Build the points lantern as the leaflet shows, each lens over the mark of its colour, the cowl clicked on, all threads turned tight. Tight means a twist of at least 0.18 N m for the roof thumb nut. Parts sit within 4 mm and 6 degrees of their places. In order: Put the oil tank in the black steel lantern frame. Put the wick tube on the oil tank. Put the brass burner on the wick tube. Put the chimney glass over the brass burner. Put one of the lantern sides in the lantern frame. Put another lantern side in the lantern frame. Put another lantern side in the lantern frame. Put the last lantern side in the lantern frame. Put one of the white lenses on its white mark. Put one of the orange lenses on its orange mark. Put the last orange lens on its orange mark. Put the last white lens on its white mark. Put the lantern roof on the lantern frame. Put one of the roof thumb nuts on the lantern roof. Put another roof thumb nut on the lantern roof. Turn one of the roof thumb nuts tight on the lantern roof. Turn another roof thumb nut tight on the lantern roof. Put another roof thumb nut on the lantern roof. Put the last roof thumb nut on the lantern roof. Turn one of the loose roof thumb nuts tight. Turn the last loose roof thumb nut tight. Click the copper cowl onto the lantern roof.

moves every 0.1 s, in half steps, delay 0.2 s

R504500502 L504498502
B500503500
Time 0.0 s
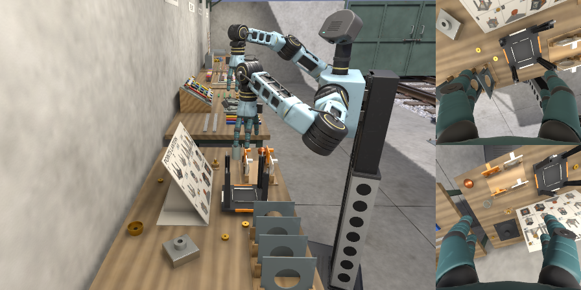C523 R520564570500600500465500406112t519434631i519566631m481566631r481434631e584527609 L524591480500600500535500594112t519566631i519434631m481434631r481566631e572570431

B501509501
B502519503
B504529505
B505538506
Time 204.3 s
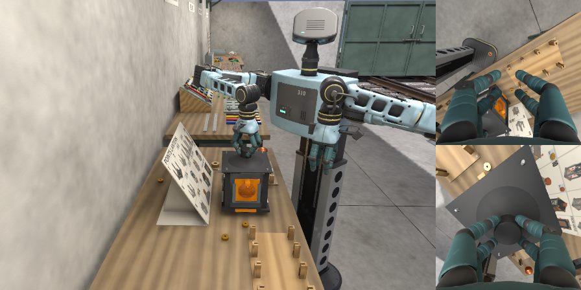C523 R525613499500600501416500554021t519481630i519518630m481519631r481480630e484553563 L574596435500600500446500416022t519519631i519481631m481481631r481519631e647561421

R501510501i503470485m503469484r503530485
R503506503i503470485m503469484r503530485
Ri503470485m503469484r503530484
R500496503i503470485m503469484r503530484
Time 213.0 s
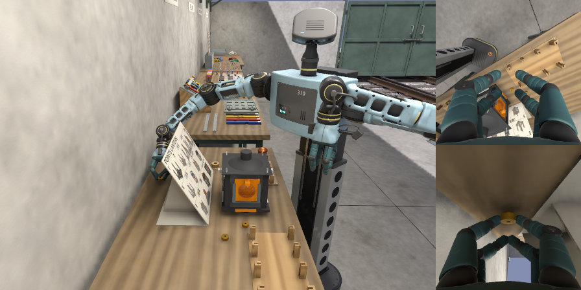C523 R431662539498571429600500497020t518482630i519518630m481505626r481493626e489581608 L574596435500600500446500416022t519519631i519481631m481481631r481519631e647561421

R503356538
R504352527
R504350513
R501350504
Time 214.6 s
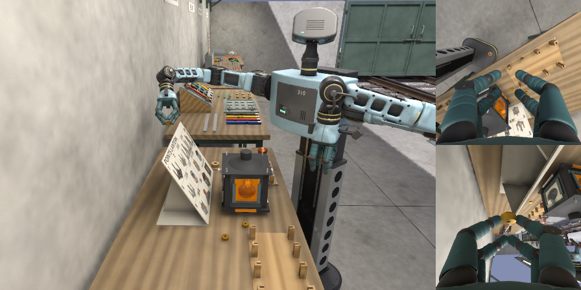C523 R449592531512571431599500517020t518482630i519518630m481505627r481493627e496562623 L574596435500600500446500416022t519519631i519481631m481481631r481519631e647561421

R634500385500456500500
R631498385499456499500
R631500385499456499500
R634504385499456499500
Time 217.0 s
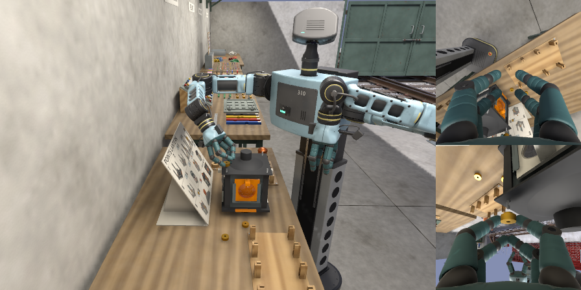C523 R508613479553571453566500575020t518482630i519518630m481505627r481493627e481565581 L574596435500600500446500416022t519519631i519481631m481481631r481519631e647561421

R501500501
R501504501501500501500
R503508500
R501510501
R501512501
R501512501
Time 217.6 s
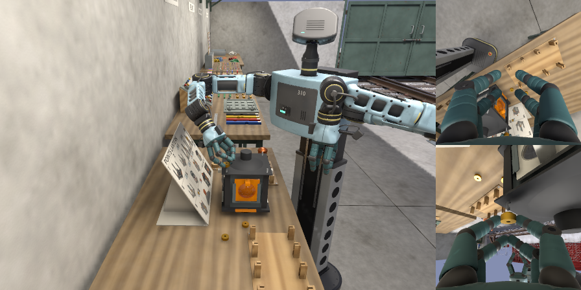C523 R508614479553571454566499575020t518482630i519518630m481505627r481493627e481565581 L574596435500600500446500416022t519519631i519481631m481481631r481519631e647561421

R501512501
R500512503
R501514504
R501514504
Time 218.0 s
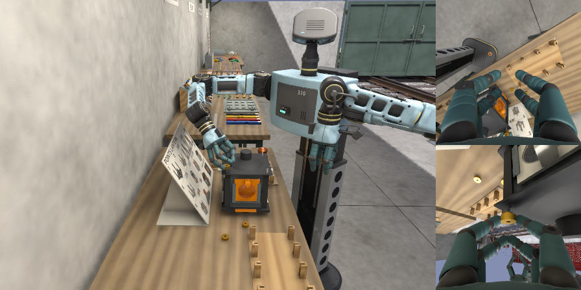C523 R508616479553571454566499575020t518482630i519518630m481505627r481493627e481566580 L574596435500600500446500416022t519519631i519481631m481481631r481519631e647561421

R503512503
R501506501
R500498503
R501498501
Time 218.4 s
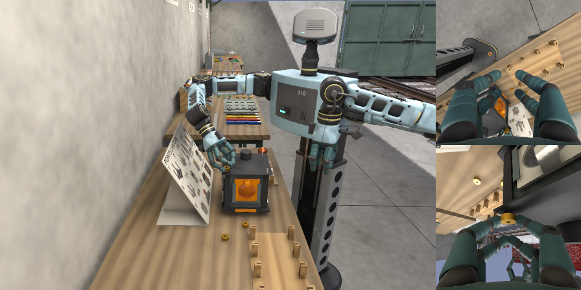C523 R508618479553571454566499575019t518482630i519518630m481505627r481493627e481567580 L574596435500600500446500416022t519519631i519481631m481481631r481519631e647561421

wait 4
Rt500512496
Rt500506498i500491497m500497499r500503499
R501498501t500499500i500501500m500501500r500499500
R501496501t500498500i500502500m500502500r500498500
Rt500496500i500504500m500504500r500496500
R500494503t500491500i500509500m500514502r500488502
R500494503m500516503r500485503
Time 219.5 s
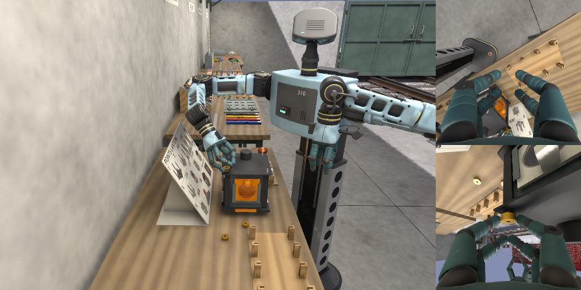C523 R508618479553571454566499575024t518480631i519520631m481507627r481491627e481567580 L574596435500600500446500416022t519519631i519481631m481481631r481519631e647561421

R501486504t500496500i500504500m500515503r500486503
R501476504m500510502r500491502
R497452506r500495501
R487430510501502501500m500503501r500497501
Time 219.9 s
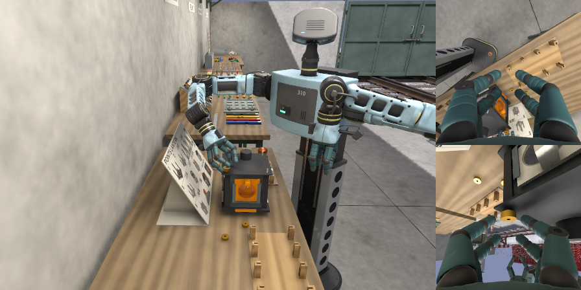C523 R508616479553571454566499575039t518473631i519527631m481522630r481477630e481567580 L574596435500600500446500416022t519519631i519481631m481481631r481519631e647561421

R468414522504504504500
R448412536506508506500
R425426555507510507500m500501500r500499500
R409446570510514510500
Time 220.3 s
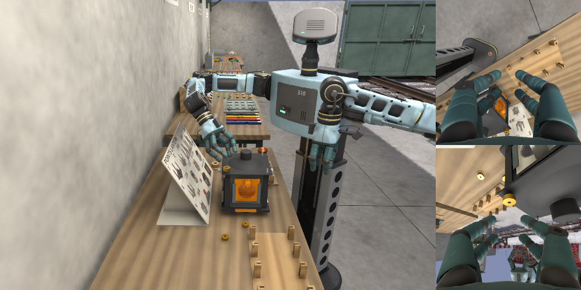C523 R505605481551573454567499574038t518473631i519527631m481526631r481474631e481563582 L574596435500600500446500416022t519519631i519481631m481481631r481519631e647561421

R401468581511514512500
R399484588512516513500
R402496594514516512500
R406498598514516512500e517490561
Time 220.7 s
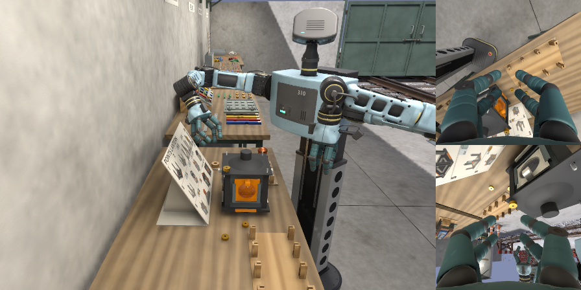C523 R490597492543578454573500569038t518473631i519527631m481527631r481473631e482558591 L574596435500600500446500416022t519519631i519481631m481481631r481519631e647561421

R412500601514516512500
R417500604514516512500
R424502609515516510500
R428500613515516510500
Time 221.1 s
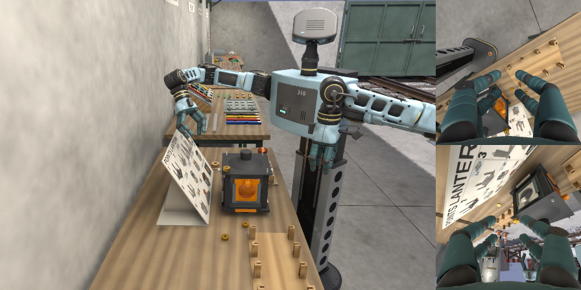C523 R475596508534583456579500561038t518473631i519527631m481527631r481473631e485557601 L574596435500600500446500416022t519519631i519481631m481481631r481519631e647561421

R435500617515518510500
R439500622515518510500
R445500625517516509500
R451500628517516509500
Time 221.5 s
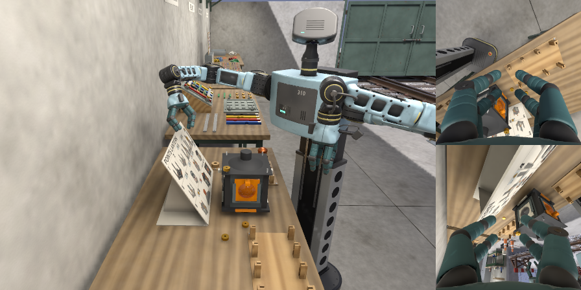C523 R463596526525588460585500553038t518473631i519527631m481527631r481473631e489558611 L574596435500600500446500416022t519519631i519481631m481481631r481519631e647561421

R456500631517516509500
R460502635517516509500
R466506641517516509500
R472512644518516507500
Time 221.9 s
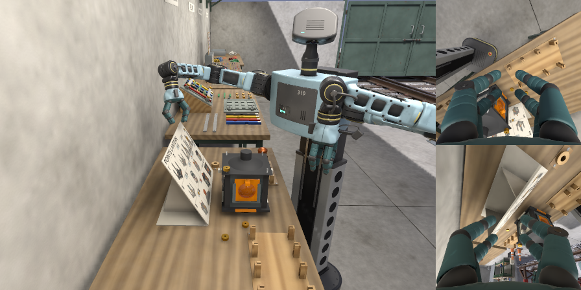C523 R454596547517592465589500545038t518473631i519527631m481527631r481473631e494560621 L574596435500600500446500416022t519519631i519481631m481481631r481519631e647561421

R477530647518518507500
R483552650517518506500
R488578655517516506500
R494600658518516505500e565534548 Le499498499
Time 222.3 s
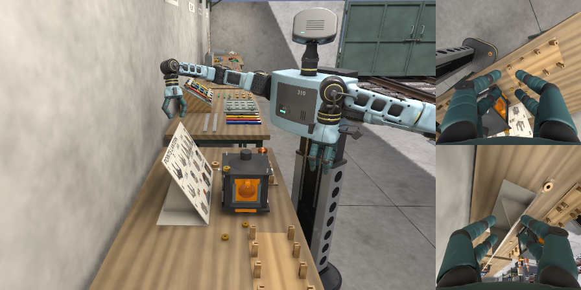C523 R449599571510596472593500536038t518473631i519527631m481527631r481473631e502563630 L574596435500600500446500416022t519519631i519481631m481481631r481519631e647561421

R499614664520516506500
R506620666520516506500
R512622666518516505500
R515622660518516505500
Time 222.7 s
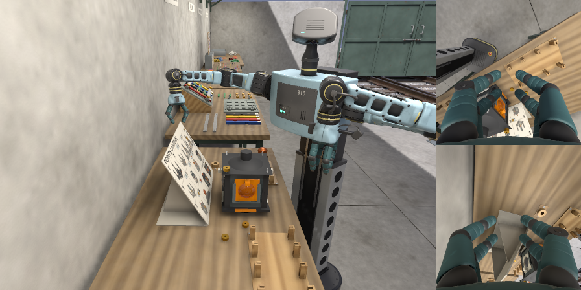C523 R448615597505598480596500527038t518473631i519527631m481527631r481473631e513568638 L574596435500600500446500416022t519519631i519481631m481481631r481519631e647561421

R517624639515512505500e542516518
R515624613514510503500
R511624575
R509620544507504502500
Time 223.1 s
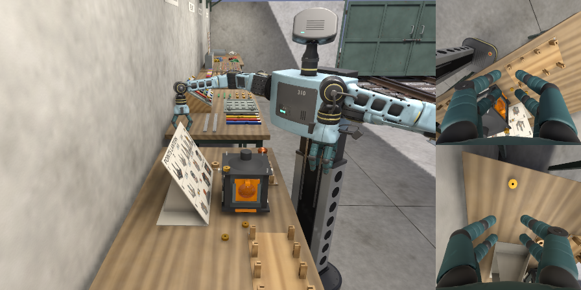C523 R449635622502599488598500519038t518473631i519527631m481527631r481473631e522571643 L574596435500600500446500416022t519519631i519481631m481481631r481519631e647561421

R507610521
R504594510
R504570504
R503546503
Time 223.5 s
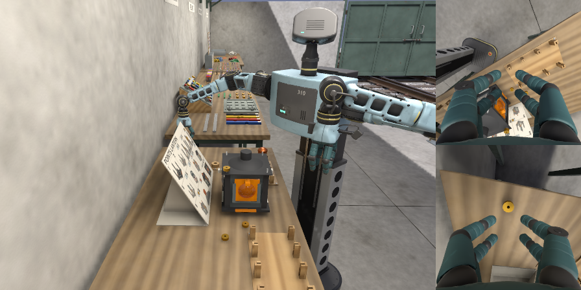C523 R450655629502600491599500517038t518473631i519527631m481527631r481473631e521572642 L574596435500600500446500416022t519519631i519481631m481481631r481519631e646561421

R501524501
hold
R503502500
hold
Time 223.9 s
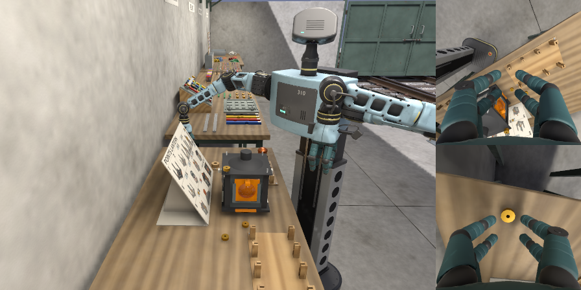C523 R450663629501600492599500517038t518473631i519527631m481527631r481473631e517571640 L574596435500600500446500416022t519519631i519481631m481481631r481519631e647561421

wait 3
R503498497
hold
R503498497
hold
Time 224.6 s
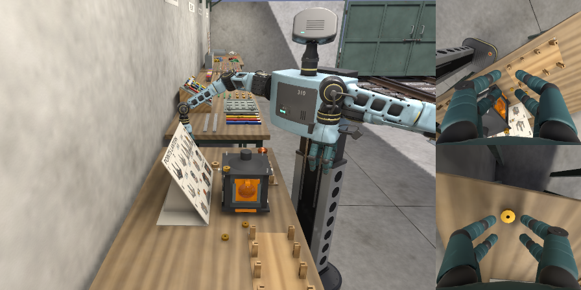C523 R451663629501600492599500517038t518473631i519527631m481527631r481473631e517571640 L574596435500600500446500416022t519519631i519481631m481481631r481519631e646561421

hold
R501510499t500501500i500498500m500497500r500503500
R500520497t500506499i500491498m500490498r500510498
R501524499500502500500t500502500i500497500m500496500r500504500
R500520500t500507499i500490498m500490498r500510498e483492491
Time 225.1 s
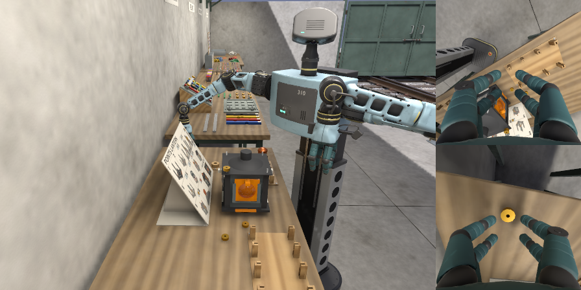C523 R451664629501600492599500517038t518473631i519527631m481527631r481473631e517571640 L574596435500600500446500416022t519519631i519481631m481481631r481519631e646561421

Rt500499501i500502501m500503501r500497501e487492493
Ri500503501
hold
R503500500
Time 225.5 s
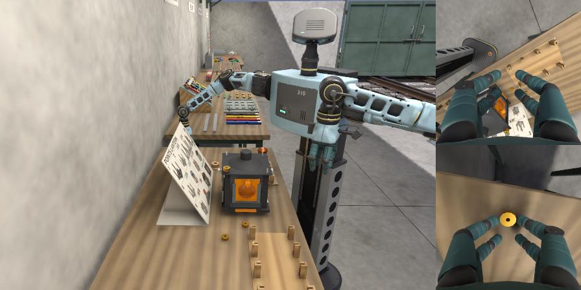C523 R450667629502600492599500516025t518479630i519520630m481519630r481481630e514571638 L574596435500600500446500416022t519519631i519481631m481481631r481519631e646561421

hold
hold
Rt500505500i500495500m500495500r500505500
hold
Rt500505500m500495500r500505500
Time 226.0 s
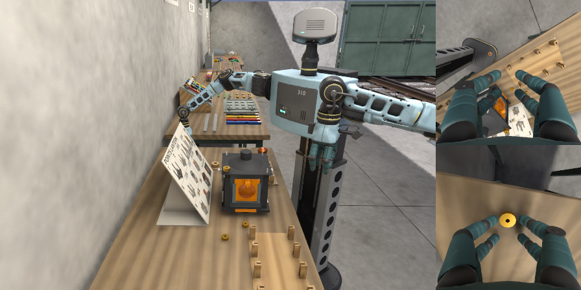C523 R450668629501600492599500516032t518476631i519524631m481524631r481476631e513570638 L574596435500600500446500416022t519519631i519481631m481481631r481519631e647561421

Rt500505500i500495500m500495500r500505500
Rt500505500i500495500m500495500r500504500
Rt500503499i500496499m500496499r500504499
Rt500507497i500488496m500490496r500510496
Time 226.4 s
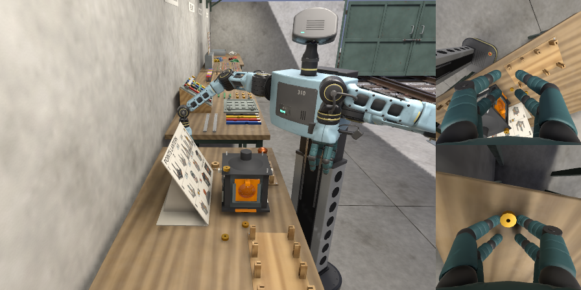C523 R450667629501600492599500516023t518481632i519520631m481518631r481482631e513570638 L574596435500600500446500416022t519519631i519481631m481481631r481519631e647561421

Rt500512495i500481492m500484493r500516493
R503490500t500512495i500481492m500485493r500515493
R501476499t500513495i500479491m500489495r500511495
R501464499
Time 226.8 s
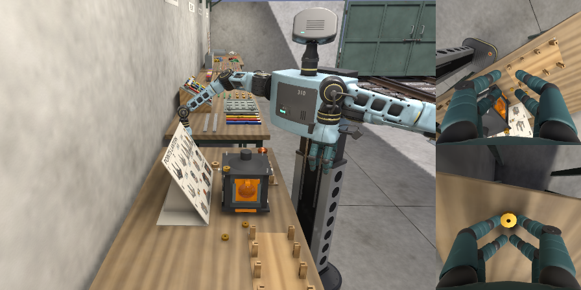C523 R450668629501600492599500516019t518483631i519518631m481507627r481493627e513570638 L574596435500600500446500416022t519519631i519481631m481481631r481519631e646561421

R501456499
R503462500
hold
R501488501
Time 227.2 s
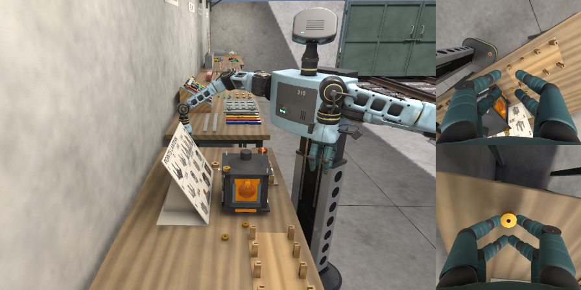C523 R450662629501600492599500516019t518483630i519518631m481506627r481494627e516570640 L574596435500600500446500416022t519519631i519481631m481481631r481519631e646561421

hold
hold
hold
hold
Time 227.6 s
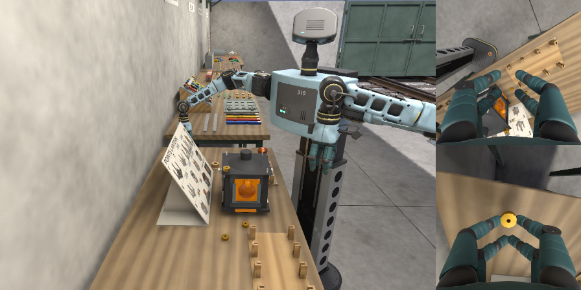C523 R450660629501600492599500516019t518483630i519518631m481506627r481494627e517570640 L574596435500600500446500416022t519519631i519481631m481481631r481519631e646561421

B500500499
B499501497
B499502495
B499503494
B498504492
B498504490
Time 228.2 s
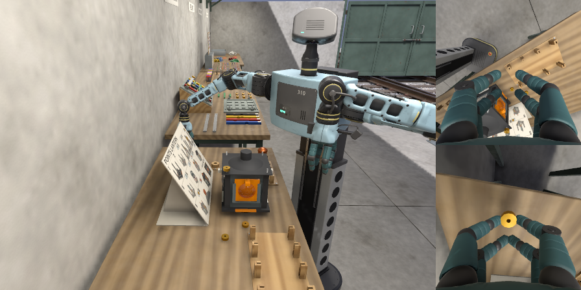C523 R451660630501600492599500515019t518483630i519518631m481506627r481494627e518570641 L574596436500600500445500416022t519519631i519481631m481481631r481519631e646561421

B498505489
B497506488
B497506486
B497506484
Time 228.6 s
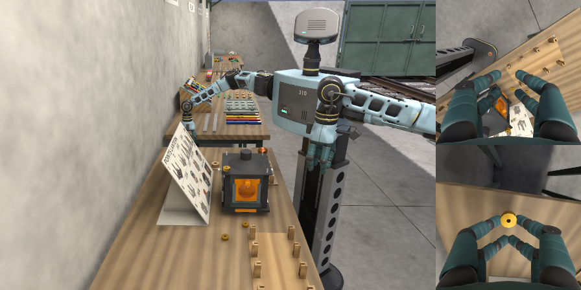C523 R455660633501600492599500512019t518483630i519518631m481506627r481494627e522570642 L573596435500600500443500418022t519519631i519481631m481481631r481519631e644561419

B497507483
B496508483
B496508483
B496508482
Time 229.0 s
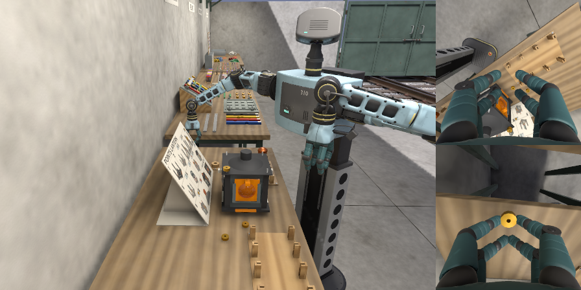C523 R462660637501600492600500508019t518483630i519518631m481506627r481494627e530570644 L570596435500600500440500420022t519519631i519481631m481481631r481519631e642561415

B496508481
B496508481
B496507482
B497507483
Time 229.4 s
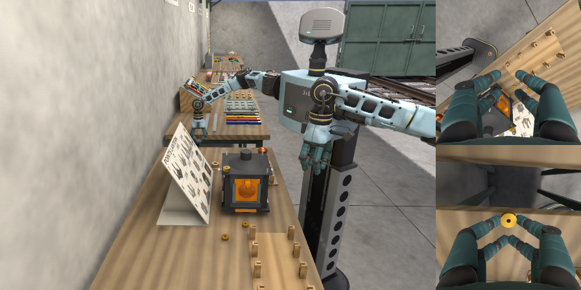C523 R471660642500600492600500503019t518483630i519518631m481506627r481494627e538570645 L568596435500600500436500423022t519519631i519481631m481481631r481519631e638561411

B497507483
B497507484
B496507485
B497507486
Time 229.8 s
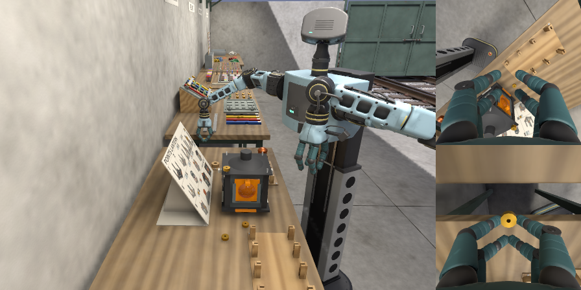C523 R479660647500600492600500498019t518483630i519518631m481506627r481494627e547570647 L566596435500600500432500427022t519519631i519481631m481481631r481519631e634561408

B497506487
B498505489
B498504490
B498503492
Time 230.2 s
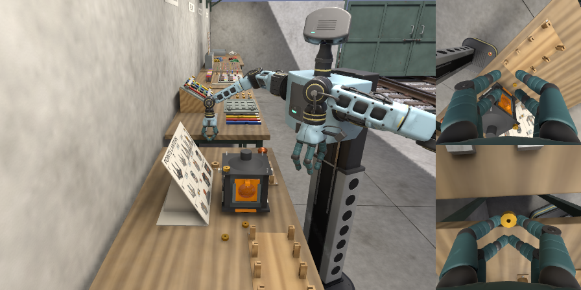C523 R486660651499600492600500494019t518483630i519518631m481506627r481494627e554570647 L564596435500600500429500430022t519519631i519481631m481481631r481519631e631561405

B499502494
B499502496
hold
B499501499
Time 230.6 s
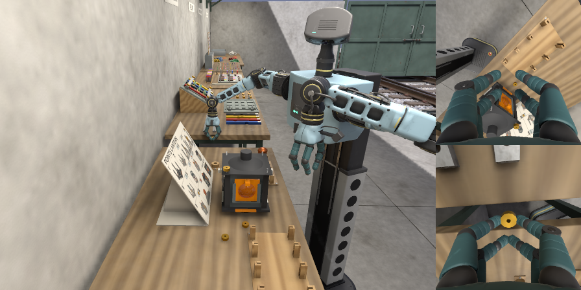C523 R490660653499600492600500491019t518483630i519518631m481506627r481494627e558570648 L563596435500600500427500431022t519519631i519481631m481481631r481519631e629561404

B500500498
B500501497
B499502495
B498503494
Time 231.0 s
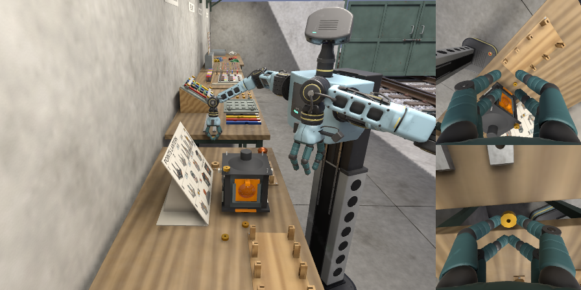C523 R491660653499600492600500491019t518483630i519518631m481506627r481494627e559570648 L563596435500600500427500432022t519519631i519481631m481481631r481519631e629561403

B498503493
Rt500512497i500478491 B499503492
B499504492
B498504492
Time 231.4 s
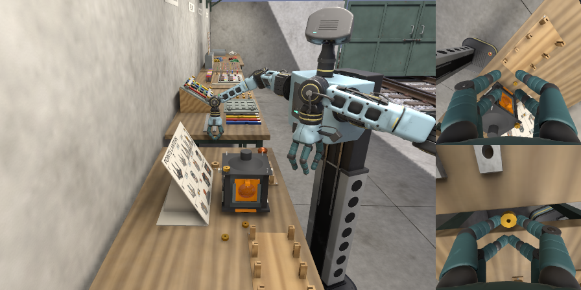C523 R494660654499600492599500489019t518483630i519518631m481506627r481494627e561570648 L562596435500600500426500433022t519519631i519481631m481481631r481519631e628561402

B498504492
Rt500513495i500480491m500493497r500507497 B498503492
Rt500512496i500481492m500494498 B499502493
Ri500482493m500495498r500506498 B499502495
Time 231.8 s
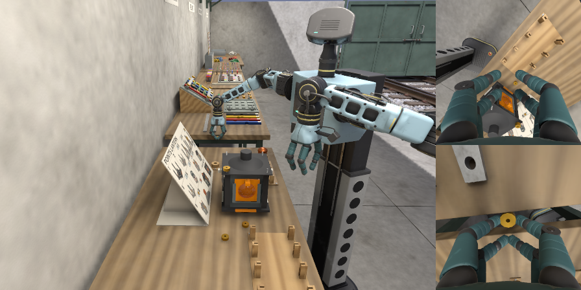C523 R498660656499600492599500487019t518482632i519517631m481506627r481494627e565570648 L560596435500600500424500435022t519519631i519481631m481481631r481519631e626561401

Rt500511496r500505498
Ri500483493m500496498 B500501499
Rt500510496i500484493r500504498
hold
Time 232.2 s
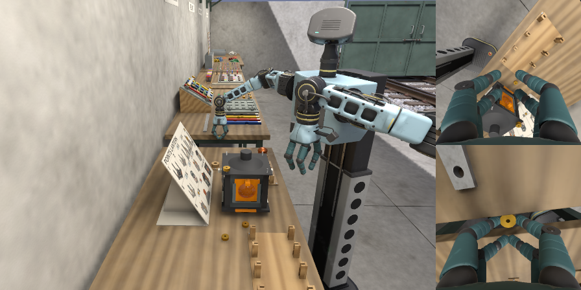C523 R500660656499600492599500485019t518482631i519517631m481506627r481494627e568570648 L560596435500600500423500436022t519519631i519481631m481481631r481519631e625561400

hold
Rt501512496i500481492m500493497r500507497
Rt501513495i500480491m500492496r500508496
hold
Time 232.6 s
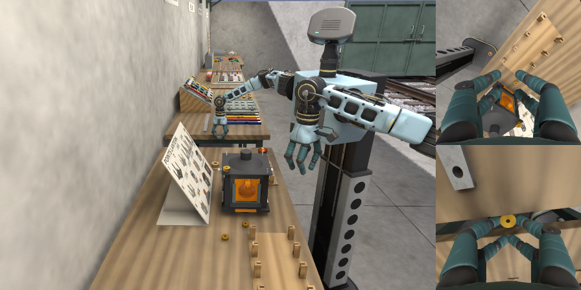C523 R500660657499600492599500485019t518482631i519517631m481506627r481494627e568570648 L560596435500600500423500436022t519519631i519481631m481481631r481519631e625561400

Rr500508496
hold
hold
R503498500
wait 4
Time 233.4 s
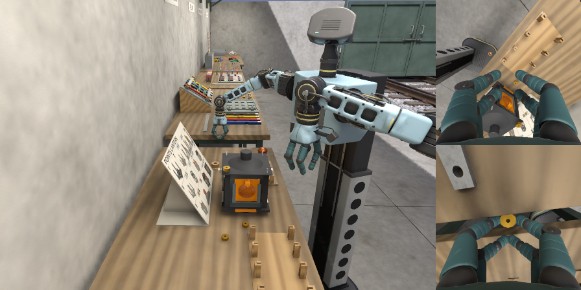C523 R500660656499600492599500485019t519482631i519517631m481506627r481494627e568570648 L560596435500600500423500436022t519519631i519481631m481481631r481519631e625561400

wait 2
Rm500493496r500507496
Rm500494496r500506496
Rm500493496r500507496
Rm500494496r500506496
Rm500494497
hold
Rr500506497
Rt499513495m500495497
R502498496m500494497
R502494484
R502486470r500507497
R501474452m500493497
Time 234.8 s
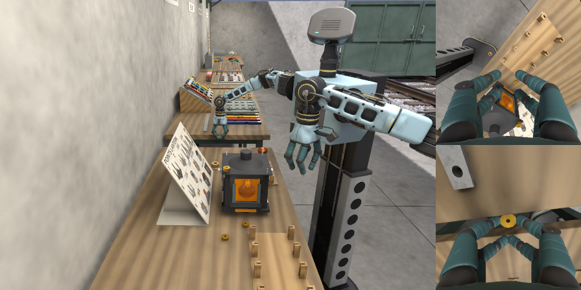C523 R500660656499600492599500485019t518482631i519517631m481506626r481494626e568570648 L560596435500600500423500436022t519519631i519481631m481481631r481519631e625561400

R500464445500496500500
R498460446500486500500
R493448443500468500500
R487426426500442500500i501480491m500492497r500508497
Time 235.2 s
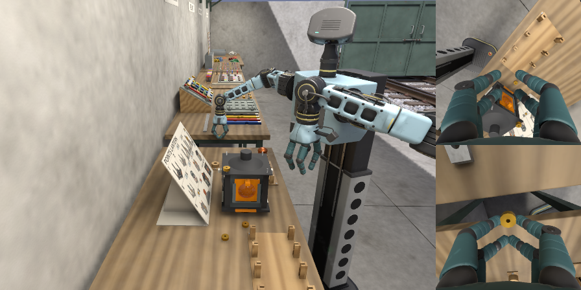C523 R500656649499600492599500486019t518482631i519517631m481506627r481494627e570569648 L560596435500600500423500436022t519519631i519481631m481481631r481519631e625561400

R482398401499416499500
R481374377499394499500e480498497
R484360362499380499500e463498494
R487352357499374499500e448496489
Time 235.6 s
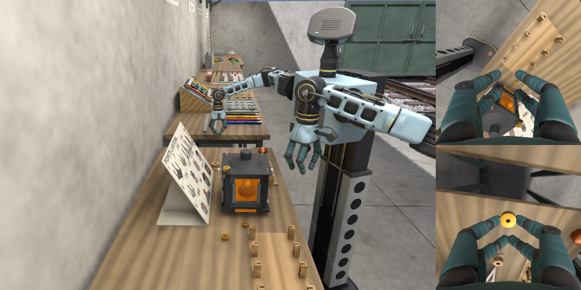C523 R498643636502600492598500520019t518483631i519517631m481506627r481494627e571568648 L560596435500600500423500436022t519519631i519481631m481481631r481519631e624561400

R492350356499370499500
R496354357499370499500
R500366359499370499500
R507392360499370499500
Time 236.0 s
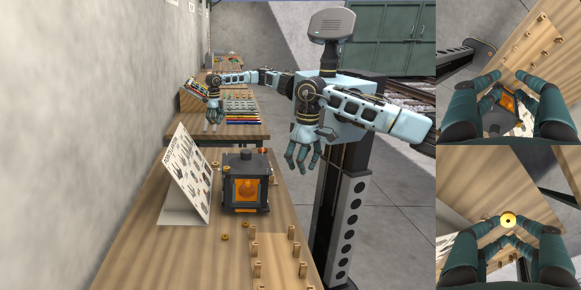C523 R495620613506600495561500579019t518483631i519517631m481506627r481494627e563568647 L560596435500600500423500436022t519519631i519481631m481481631r481519631e625561400

R511422362499370499500
R516454363499370499500
R520478365499370499500
R525492365499370499500e421476440
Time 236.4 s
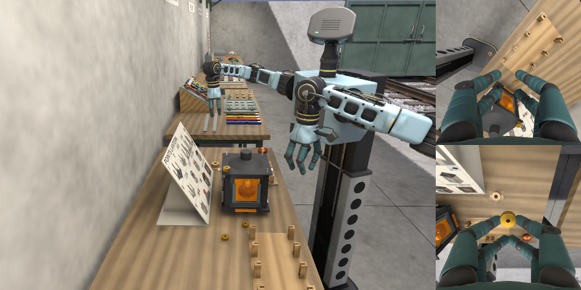C523 R496602590508600502492499600019t518483631i519517631m481506627r481494627e549563641 L560596435500600500423500436022t519519631i519481631m481481631r481519631e625561400

R530498366499370499500e424476435
R534498368499370499500e425474425
R541500369499370499500e429478421
R545500371499370499500e434482417
